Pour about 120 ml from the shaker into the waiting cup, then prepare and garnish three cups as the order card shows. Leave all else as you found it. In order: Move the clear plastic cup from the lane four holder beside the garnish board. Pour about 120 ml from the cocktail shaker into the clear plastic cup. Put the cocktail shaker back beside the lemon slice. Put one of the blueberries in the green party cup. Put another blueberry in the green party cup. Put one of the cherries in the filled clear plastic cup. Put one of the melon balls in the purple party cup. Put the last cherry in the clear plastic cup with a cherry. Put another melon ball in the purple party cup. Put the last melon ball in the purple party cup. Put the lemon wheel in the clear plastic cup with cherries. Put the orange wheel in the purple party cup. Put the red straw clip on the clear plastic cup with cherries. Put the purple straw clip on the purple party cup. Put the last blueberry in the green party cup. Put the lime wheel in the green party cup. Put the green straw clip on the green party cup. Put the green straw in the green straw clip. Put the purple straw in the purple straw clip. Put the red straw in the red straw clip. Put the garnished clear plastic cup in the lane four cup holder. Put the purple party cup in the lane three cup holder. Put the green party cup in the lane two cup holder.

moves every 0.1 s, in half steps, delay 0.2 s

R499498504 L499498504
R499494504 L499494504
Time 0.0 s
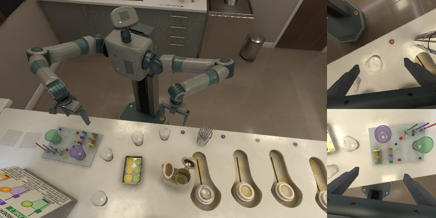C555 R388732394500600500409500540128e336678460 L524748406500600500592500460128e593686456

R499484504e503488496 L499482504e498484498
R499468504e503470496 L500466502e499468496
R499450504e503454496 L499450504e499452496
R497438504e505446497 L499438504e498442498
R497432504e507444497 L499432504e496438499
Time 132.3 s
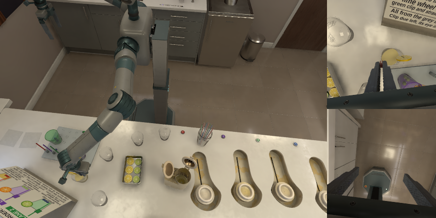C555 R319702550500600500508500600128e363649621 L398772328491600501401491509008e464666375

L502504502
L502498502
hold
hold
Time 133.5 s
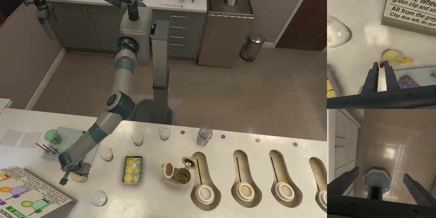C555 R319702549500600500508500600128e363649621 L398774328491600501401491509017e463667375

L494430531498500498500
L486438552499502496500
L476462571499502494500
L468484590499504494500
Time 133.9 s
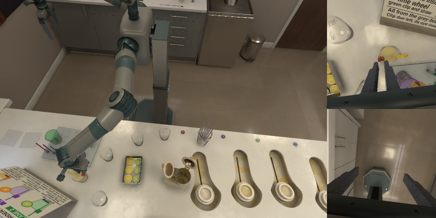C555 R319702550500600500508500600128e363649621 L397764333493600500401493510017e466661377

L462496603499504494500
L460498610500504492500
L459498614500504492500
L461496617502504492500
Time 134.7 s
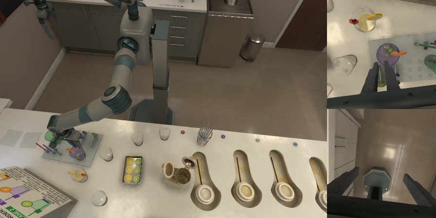C555 R319702550500600500508500600128e363649621 L383762370502600499401502514017e459659377

L468542590499504494500
L475560575501502494500
L481568555
L489560537500500498500
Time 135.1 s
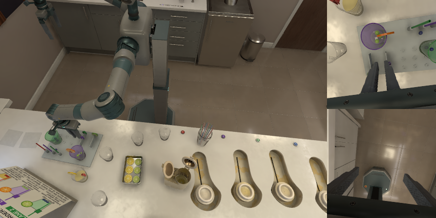C555 R319702550500600500508500600128e363649621 L376769386506600498401506516017e450668374

L495542524
L499520514500502500500
hold
hold
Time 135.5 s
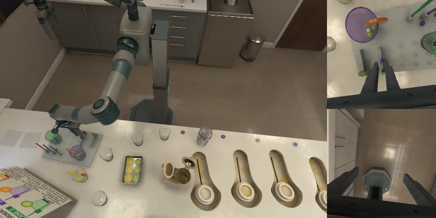C555 R319702549500600500508500600128e363649621 L374778391507600499402507516017e445675373

hold
hold
L504504501
L504512501
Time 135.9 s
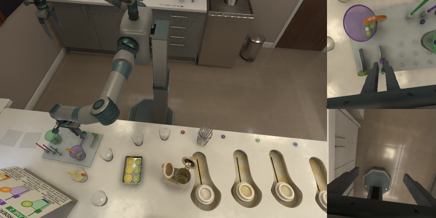C555 R319702550500600500508500600128e363649621 L374779392507600499402507517017e445676373

L506524501
L506532501
L504532501
L504524501
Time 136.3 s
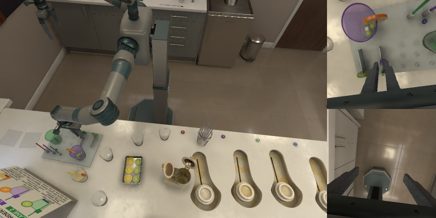C555 R319702550500600500508500600128e363649621 L375783391507600499402507517017e444677373

L504512501
hold
hold
hold
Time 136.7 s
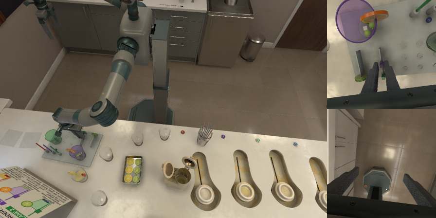C555 R319702549500600500508500600128e363649621 L375786391507600499402507517017e443678373

L502498502500500500496
hold
L502498502500500500497
hold
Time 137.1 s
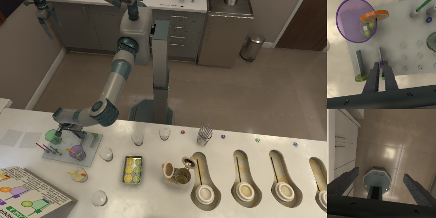C555 R319702550500600500508500600128e363649621 L375786391507600499402507517013e443678373

L504496503500500500497
hold
hold
hold
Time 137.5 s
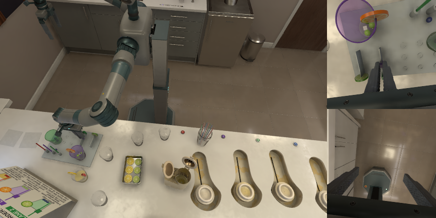C555 R319702550500600500508500600128e363649621 L375786391507600499402507517008e443678373

L502490500
L502478500
L504454499
L507428493500498502500
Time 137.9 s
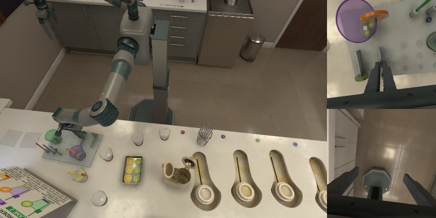C555 R319702549500600500508500600128e363649621 L375785391507600499402508517008e444678373

L515412476501496506500
L524410452500496510500
L535428427502494513500
L541454412501494515500
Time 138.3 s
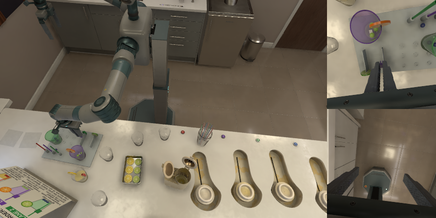C555 R319702550500600500508500600128e363649621 L378770385503600499401503515008e450667375

L545474403503492515500
L545486403501494515500
L539490414502494513500
L530492439500496508500
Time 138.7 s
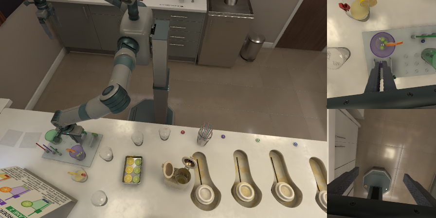C555 R319702550500600500508500600128e363649621 L384765370495600501401495511008e462656378

L519494465
L509496485
hold
hold
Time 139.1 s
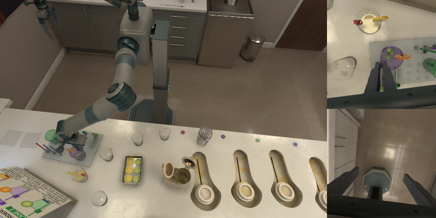C555 R319702550500600500508500600128e363649621 L388765361492600501401491509008e466654379

hold
hold
L502504502
L500512502500500502500
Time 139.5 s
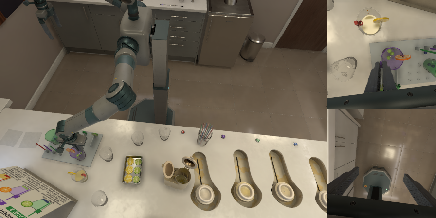C555 R319702550500600500508500600128e363649621 L388765361492600501401492509008e466654379

L500524502
L500530502
L500530502
L500526502
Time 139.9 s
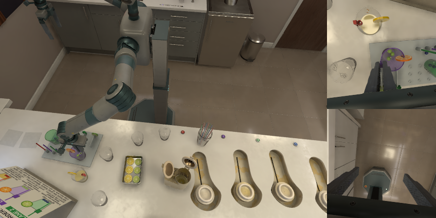C555 R319702550500600500508500600128e363649621 L388768361491600501401491509008e464656378

hold
L502506502
hold
hold
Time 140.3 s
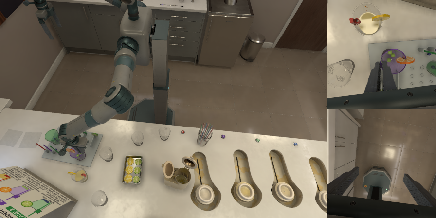C555 R319702549500600500508500600128e363649621 L387772361491600501401491509008e463658377

hold
hold
L502496502500500500509
hold
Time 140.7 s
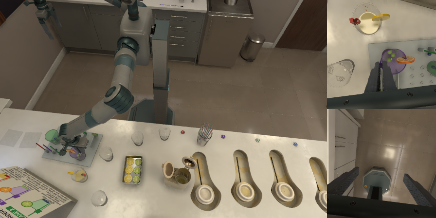C555 R319702550500600500508500600128e363649621 L387772361491600501401491509008e463658377

hold
L504488503
L502474502
L478462508500498500500
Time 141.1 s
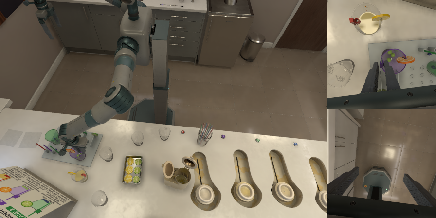C555 R319702550500600500508500600128e363649621 L387772361491600501401491509017e463658378

L444454514500494498500
L412458524499492496500
L391466528499490496504
L380478530499490496500
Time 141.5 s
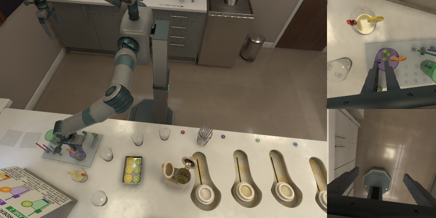C555 R319702550500600500508500600128e363649621 L379765363492600501401492507017e459659377

L380490530501490496500
L388510529501490496500
L397532527499488496504
L408556525499490496500
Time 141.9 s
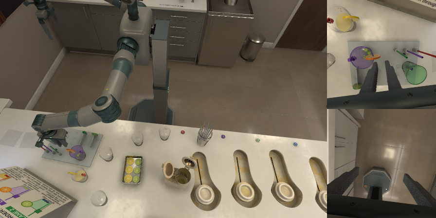C555 R318702549500600500508500600128e363649621 L357763368496600501400496501021e444677373

L418572523498490498500
L429582519498490498500
L440584517496492497500e423594530
L453568513498494498500e435570528
